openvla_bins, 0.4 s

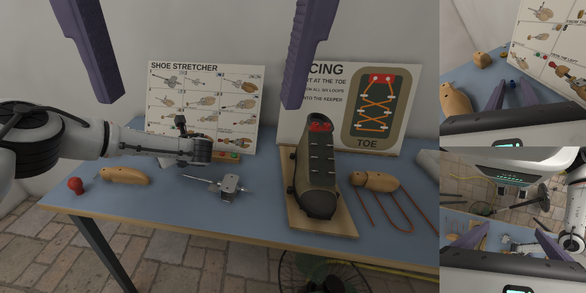R -17 -45 148, 0 81 58, -100 -4 6, 128. L -197 18 681, -57 3 82, 75 -39 54, 40. Base. Head 4 36. Camera 426, 0 -81 -58

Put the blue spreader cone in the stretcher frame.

128 128 128 128 128 128 255 129 130 129 128 128 128 79 128 128 128 128 128
